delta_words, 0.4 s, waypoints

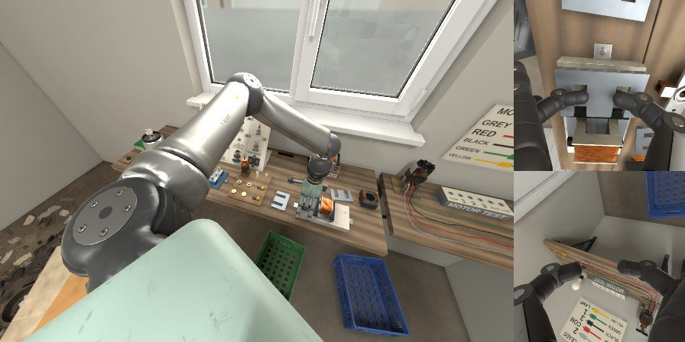R 642 530 -77, 61 76 21, -76 50 41, 38, tips 0 -29 129, 23 102 129, 0 27 131, -23 101 131. L 212 626 423, 0 100 1, 34 0 94, 25, tips 0 24 129, 23 -87 141, 0 -19 130, -23 -78 145. Base. Head 45 46. Camera 681, 0 72 70, 100 0 0

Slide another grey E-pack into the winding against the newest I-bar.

R right 0 close 1t500500500i500500500m500500500r500502498 L right 21 down 6 near 7 tipaway 2 tipright 1 close 15t500486492i500498498m500521487r500500500 B500500500 E500500
